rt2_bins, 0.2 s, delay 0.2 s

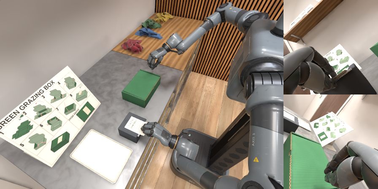R 550 -84 941, 21 28 -94, 54 76 35, 0, tips 16 41 123, 24 52 125, 6 50 124, -13 52 121. L 406 325 883, 81 1 -59, -59 1 -81, 1, tips 17 -39 124, 24 -57 125, 6 -56 125, -13 -40 66. Base. Camera 259 657 1555, 30 -59 -75, -89 -45 -1

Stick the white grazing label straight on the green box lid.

0 128 128 128 128 128 128 255 128 128 128 128 128 128 128 128 128 128 128 128 128 128 128 128 128 128 254 130 114 120 128 136 124 128 135 124 128 128 127 128 128 128
